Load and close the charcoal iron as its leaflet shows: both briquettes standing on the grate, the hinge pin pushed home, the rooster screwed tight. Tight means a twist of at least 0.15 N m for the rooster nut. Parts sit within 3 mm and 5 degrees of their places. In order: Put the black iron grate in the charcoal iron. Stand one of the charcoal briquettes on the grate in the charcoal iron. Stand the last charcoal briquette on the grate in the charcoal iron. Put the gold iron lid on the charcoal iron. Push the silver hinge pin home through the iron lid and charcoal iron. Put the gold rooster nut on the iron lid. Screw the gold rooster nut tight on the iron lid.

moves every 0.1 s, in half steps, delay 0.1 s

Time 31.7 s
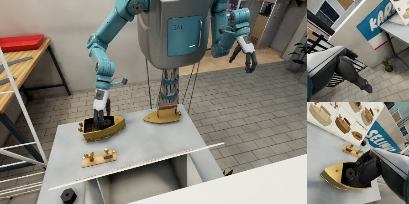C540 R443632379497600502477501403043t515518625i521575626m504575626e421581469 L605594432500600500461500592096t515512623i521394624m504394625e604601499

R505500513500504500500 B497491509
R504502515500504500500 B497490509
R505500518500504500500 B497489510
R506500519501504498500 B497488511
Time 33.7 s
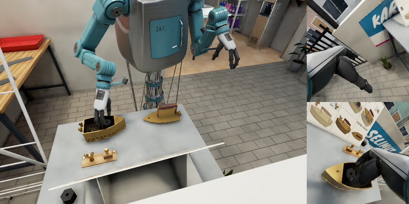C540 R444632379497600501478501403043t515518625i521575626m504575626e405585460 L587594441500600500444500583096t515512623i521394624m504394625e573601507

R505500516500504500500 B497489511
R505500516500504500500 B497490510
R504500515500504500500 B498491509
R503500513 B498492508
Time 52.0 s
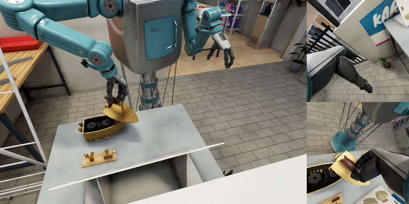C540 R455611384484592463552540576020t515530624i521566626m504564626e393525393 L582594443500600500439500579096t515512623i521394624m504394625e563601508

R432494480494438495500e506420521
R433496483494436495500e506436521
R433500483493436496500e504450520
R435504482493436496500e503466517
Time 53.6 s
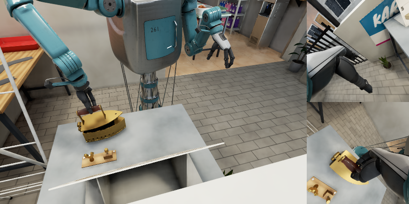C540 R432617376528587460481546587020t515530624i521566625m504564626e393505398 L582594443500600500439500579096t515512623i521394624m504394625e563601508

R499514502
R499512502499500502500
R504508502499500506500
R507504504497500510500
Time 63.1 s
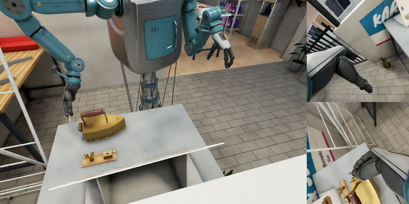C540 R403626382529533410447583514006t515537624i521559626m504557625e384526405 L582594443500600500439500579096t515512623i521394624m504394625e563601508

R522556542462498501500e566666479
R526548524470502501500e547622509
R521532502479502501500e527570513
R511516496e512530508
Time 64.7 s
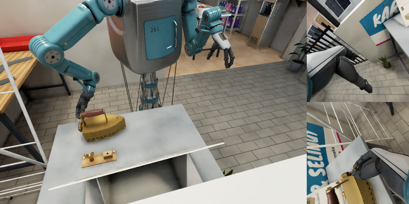C540 R410638389530505405445583488006t515536624i522558625m504557625e397561399 L582594443500600500439500579096t515512623i521394624m504394625e563601508

R502500492
R503500490
R503498488
R503498488
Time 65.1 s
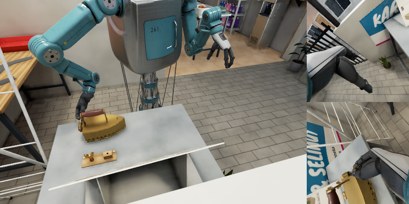C540 R411638387530505405445583488006t515536624i522558625m504557625e397560398 L582594443500600500439500579096t515512623i521394624m504394625e563601508

R503500488
R503500488
R503500488
R503500488
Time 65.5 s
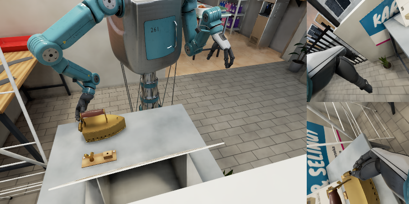C540 R411638384530505405445583488006t515536624i522558625m504557625e397559398 L582594443500600500439500579096t515512623i521394624m504394625e563601508

R503500488
R503500488
R503500488
R503500488
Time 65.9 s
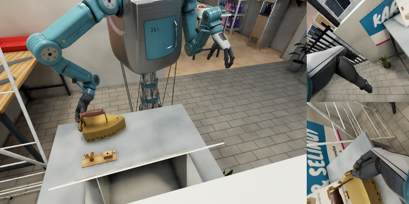C540 R412638382530505405445583488006t515536624i522558625m504557625e396558397 L582594443500600500439500579096t515512623i521394624m504394625e563601508

R504500491
R504500493
R503500495
hold
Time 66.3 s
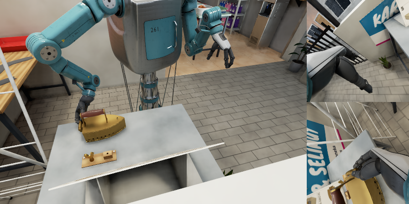C540 R413638380530505405445583488006t515536624i522558625m504557625e396557397 L582594443500600500439500579096t515512623i521394624m504394625e563601508

R501500498
hold
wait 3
R501500498
R500500496
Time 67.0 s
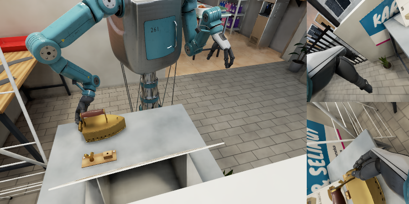C540 R413638379530505405445583488006t515536624i522558625m504557625e396557397 L582594443500600500439500579096t515512623i521394624m504394625e563601508

Rt503513496i498490497m500496498
hold
R502500496
hold
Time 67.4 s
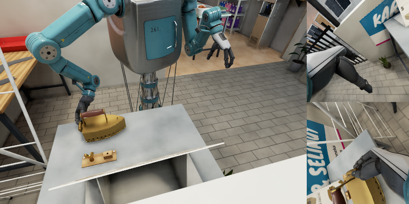C540 R413638379530506405445583488006t515536624i521559625m504556625e396557397 L582594443500600500439500579096t515512623i521394624m504394625e563601508

hold
Rt502508498i500493498m500497499
Rt500502500i500498500m500499500
Rt500499500i500501500m500501500
Rt500499500i500502500m500502500
Rt500498500m500503500
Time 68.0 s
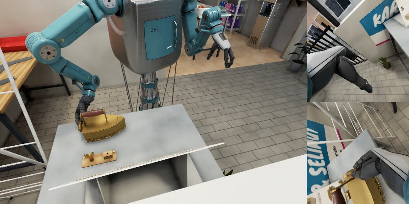C540 R413638379530506405445583488009t515535625i521560626m504557625e396557397 L582594443500600500439500579096t515512623i521394624m504394625e563601508

Rt500498499i500502499m500504500
Rt500494499i499506499m500508500
Rt500495500m500509501
Ri500503500m501509501
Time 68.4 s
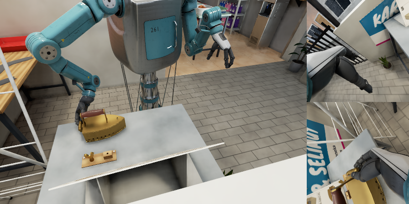C540 R413638379530505405445583488017t515531624i521564625m504561624e396557397 L582594443500600500439500579096t515512623i521394624m504394625e563601508

Ri501499500
R498500504m501505502
R494500517m500503502
R491500531m500500501
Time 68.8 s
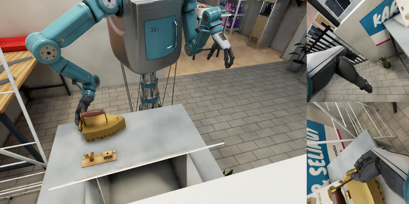C540 R413638379530505405445583488023t515528625i521565625m505569626e396557397 L582594443500600500439500579096t515512623i521394624m504394625e563601508

R490500539m499497500
R490500535m500496499
R494500522
hold
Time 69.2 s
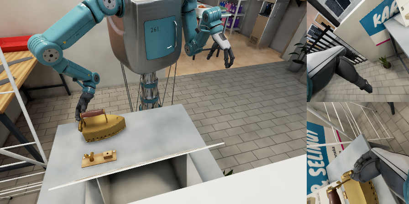C540 R411638387530505405445583488022t515528625i521565625m504566625e396560398 L582594443500600500439500579096t515512623i521394624m504394625e563601508

Rm500499500
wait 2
R498502499
R496502503 B500500502
R493500505500502500500 B500500505
R491500509 B500500507
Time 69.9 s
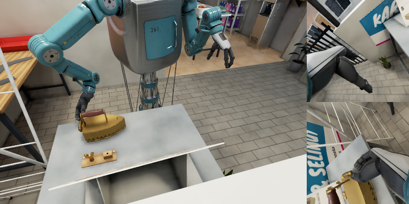C540 R411638387530505405445583488021t515528625i521565625m504565625e397560399 L582594443500600500439500579096t515512623i521394624m504394625e563601508

R488500510500504500500 B500500508
R485500513500506500500 B500500510
R482500514500506500500 B500500512
R480500517500506500500 B500500514
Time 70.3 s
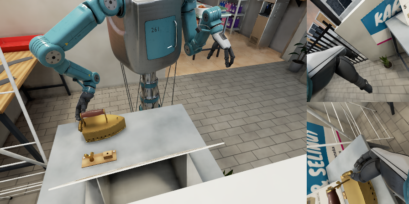C540 R411638387530505405445583488021t515528625i521565625m504565625e399561397 L583594445500600500437500578096t515512623i521394624m504394625e563601510

R478500518500506500500 B500500516
R474500521500506500500 B501500518
R473500523500508500500 B501500519
R472500524500510500500 B500500519
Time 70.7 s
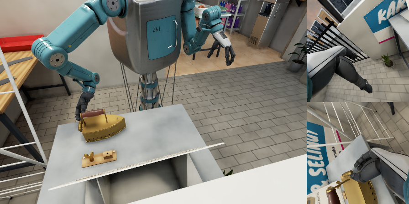C540 R411638387530505405445583487021t515528625i521565625m504565625e402562394 L585594449500600500434500575096t515512623i521394624m504394625e562601513

R472500526500510500500 B500500520
R469500527500508500500 B500500522
R467500526500510500500 B500500523
R467500526500510500500 B500500523
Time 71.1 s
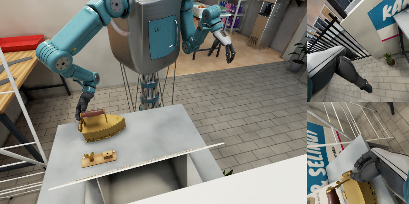C540 R411638387530505405445583487021t515528625i521565625m504565625e408564391 L587594456500600500429500570096t515512623i521394624m504394625e560601517

R468500529500510500500 B501500523
R468500529500510500500e501516512 B501500524
R466500528500510500500 B500500524
R466500528500510500500 B500500524
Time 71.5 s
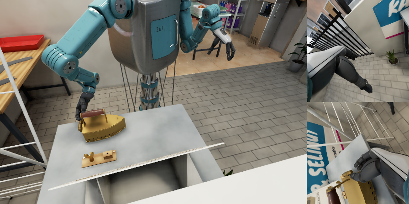C540 R411638387530505405445583487021t515528625i521565625m504565625e414566388 L589594462500600500425500566096t515512623i521394624m504394625e558601522

R465500530500510500500 B500500523
R468500529499510502500 B500500523
R470500525499510502500 B500500522
R470500525500510500500 B501500521
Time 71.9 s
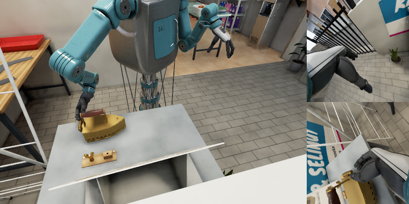C540 R411638387531505405445582487021t515528625i521565625m504565625e420569386 L591594470500600500419500559096t515512623i521394624m504394625e555601527

R471500523500510500500 B501500520
R473500523500508500500 B500500519
R476500522500508500500 B500500518
R477500520500506500500 B500500517
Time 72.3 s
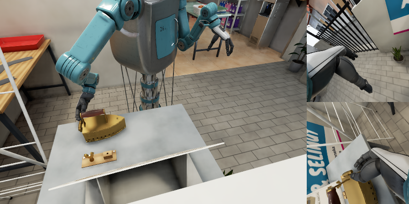C540 R411638386530505405445582487021t515528625i521565625m504565625e425571385 L592594476500600500416500554096t515512623i521394624m504394625e553601531

R480502517500506500500 B500500515
R481500515500506500500 B500500513
R484500514500506500500 B500500511
R486500511 B500500509
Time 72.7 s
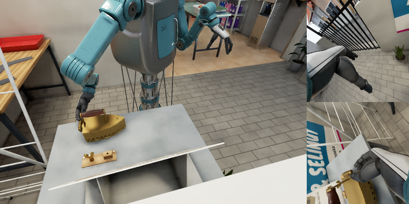C540 R411638386530505405445582487021t515528625i521565625m504565625e429573384 L593594481500600500413500550096t515512623i521394624m504394625e551601534

R489500508500502500500 B500500507
R493500505500502500500 B500500505
B500500503
R499500502
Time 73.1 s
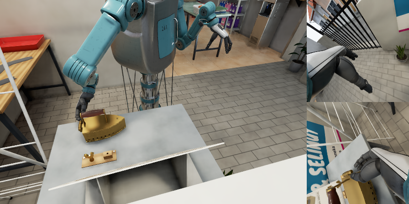C540 R411638387531505405445582487021t515528625i521565625m504565625e430574384 L593594483500600500412500548096t515512623i521394624m504394625e550601535

hold
hold
R496498498503500499500i500501501m500501500
R482488491511504496500t500494500i500506501m500506500
R465478481521510494500t500492500i500508500m500509500
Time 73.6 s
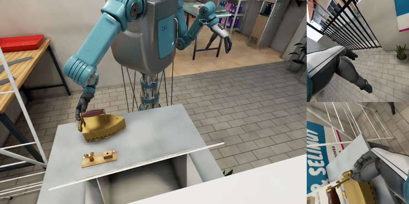C540 R411638387530505405445582487022t515528625i521565625m504565625e431573384 L593594483500600500412500548096t515512623i521394624m504394625e550601535

R459470465531514491500
R461466452538516490500
R470466439543518490500
R479468430545518491500
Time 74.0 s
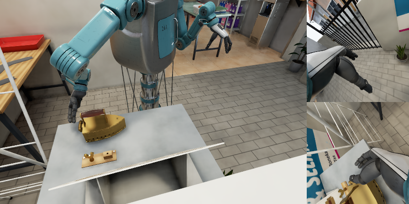C540 R403633380523523405450586509037t515521625i521573625m504573625e429557374 L593594483500600500412500548096t515512623i521394624m504394625e550601535

R492472425546518492500
R504478424548518492500
R517484424550516493500
R526488424549514495500
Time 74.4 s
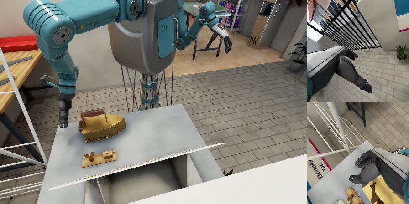C540 R400628365512552415459580543038t515521625i522573625m504574625e431525366 L593594483500600500412500548096t515512623i521394624m504394625e550601535

R534492425550514498500
R542496427552512499500
R549502433551512500500
R552506439550510502500
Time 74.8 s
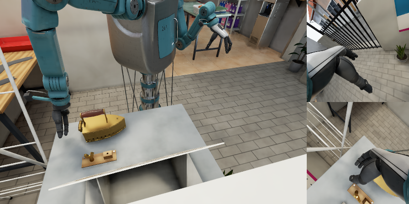C540 R407628351507578437467561572038t515521625i522573625m504574625e432507369 L593594483500600500412500548096t515512623i521394624m504394625e550601535

R563512449553510501500
R569516456553508501500
R572520466550506502500
R570524476546504502500
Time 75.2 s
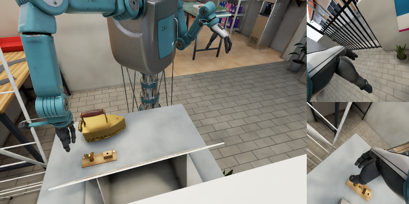C540 R419630340502595469472530591038t515521625i522573625m504574625e431515367 L593594483500600500412500548096t515512623i521394624m504394625e550601535

R563524489538504503500
R554524500530502502500
R531516504519500503500
R512508503506500501500
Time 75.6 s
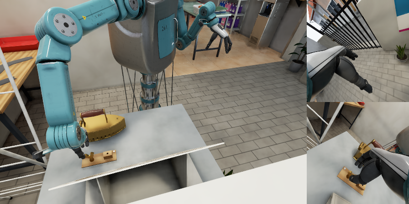C540 R432635338500600497474503597038t515521625i522573625m504574625e437534363 L593594483500600500412500548096t515512623i521394624m504394625e550601535

hold
hold
hold
R500510500t500507500i500495500m500495500
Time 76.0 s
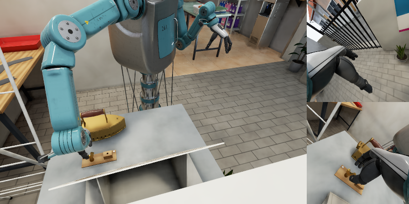C540 R434636338500600500474500597038t515521625i522573625m504574625e438537363 L593594483500600500412500548096t515512623i521394624m504394625e550601535

R500522500
R500534500t500507500i500495500m500495500
R500538500t500506500i500495500m500495500
R500534500t500505500i500495500m500495500
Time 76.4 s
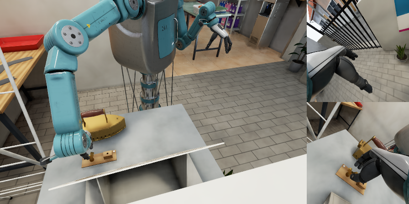C540 R434639338500600500474500597027t515527625i521568625m504569625e439540363 L593594483500600500412500548096t515512623i521394624m504394625e550601535

R500524500500500500500t500505500i500495500m500495500
R500514500t500505500i500495500m500495500
Rt500505500i500495500m500495500
Rt500505500i500495500m500495500
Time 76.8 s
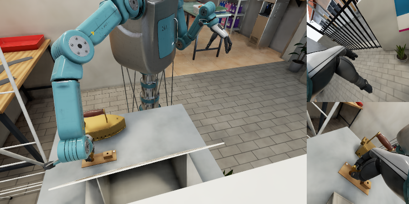C540 R434645338500600500474500597015t515533625i521562625m504563625e441546363 L593594483500600500412500548096t515512623i521394624m504394625e550601535

Rt500505500i500495500m500495500
Rt500505500i500495500m500495500
Rt500501500i500494500m500495500
Rt500505498i499498499m500499499
